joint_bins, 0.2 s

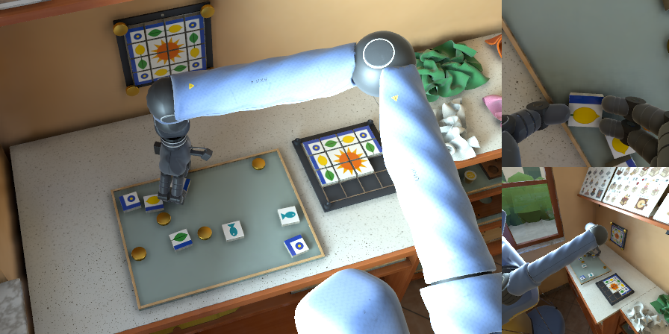R joints 110 7 -115 88 -68 20 21, 798 102 23, 0 0 -100, -87 50 0, 36, tips 0 -30 158, 15 29 160, -15 29 160. Torso joints 551. Base. Camera -117 233 1358, 55 -19 -81, -31 -95 1

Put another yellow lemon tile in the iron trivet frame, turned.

132 134 128 135 127 128 123 35 128 128 128 128 127 128 128 128 128 128 128 128 128
